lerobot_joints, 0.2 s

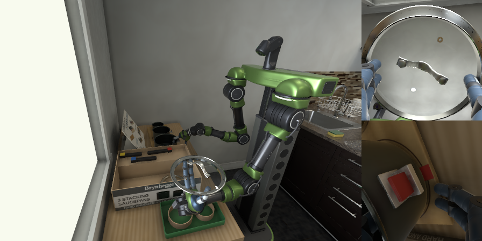R joints 9 -25 133 -13 -42 -167, 451 -305 48, 44 -15 -89, -85 27 -46, 45, tips 0 -36 145, 12 26 146, -12 26 146. L joints 9 17 78 -140 -87 86, 553 368 365, 0 0 100, -17 99 0, 122, tips 0 72 147, 12 -67 149, -12 -68 149. Torso joints 557. Base. Camera 730 784 768, -24 -88 -40, -97 25 3
{"right_j1.pos": 8.9, "right_j2.pos": -24.6, "right_j3.pos": 133.0, "right_j4.pos": -12.6, "right_j5.pos": -41.9, "right_j6.pos": -167.3, "right_grip.pos": 36, "right_thumb_x.pos": 0.0, "right_thumb_y.pos": -35.9, "right_thumb_z.pos": 145.0, "right_index_x.pos": 11.5, "right_index_y.pos": 25.8, "right_index_z.pos": 146.0, "right_middle_x.pos": -11.5, "right_middle_y.pos": 26.0, "right_middle_z.pos": 146.2, "left_j1.pos": 9.0, "left_j2.pos": 16.9, "left_j3.pos": 78.1, "left_j4.pos": -139.8, "left_j5.pos": -86.7, "left_j6.pos": 86.1, "left_grip.pos": 97, "left_thumb_x.pos": 0.0, "left_thumb_y.pos": 71.9, "left_thumb_z.pos": 146.7, "left_index_x.pos": 11.5, "left_index_y.pos": -66.8, "left_index_z.pos": 148.9, "left_middle_x.pos": -11.5, "left_middle_y.pos": -67.6, "left_middle_z.pos": 148.6, "t1.pos": 556.8, "forward.pos": 0.0, "left.pos": 0.0, "turn_left.pos": 0.0}

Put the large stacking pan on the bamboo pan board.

{"right_j1.pos": 9.2, "right_j2.pos": -24.5, "right_j3.pos": 133.6, "right_j4.pos": -11.7, "right_j5.pos": -42.9, "right_j6.pos": -167.9, "right_grip.pos": 32, "right_thumb_x.pos": 0.0, "right_thumb_y.pos": -29.6, "right_thumb_z.pos": 145.8, "right_index_x.pos": 11.5, "right_index_y.pos": 27.9, "right_index_z.pos": 146.7, "right_middle_x.pos": -11.5, "right_middle_y.pos": 27.1, "right_middle_z.pos": 146.0, "left_j1.pos": 9.0, "left_j2.pos": 16.9, "left_j3.pos": 78.4, "left_j4.pos": -139.8, "left_j5.pos": -86.5, "left_j6.pos": 86.0, "left_grip.pos": 100, "left_thumb_x.pos": 0.0, "left_thumb_y.pos": 98.5, "left_thumb_z.pos": 131.2, "left_index_x.pos": 11.5, "left_index_y.pos": -90.2, "left_index_z.pos": 138.1, "left_middle_x.pos": -11.5, "left_middle_y.pos": -90.3, "left_middle_z.pos": 138.0, "t1.pos": 557.0, "forward.pos": 0.1, "left.pos": 0.0, "turn_left.pos": 0.0}
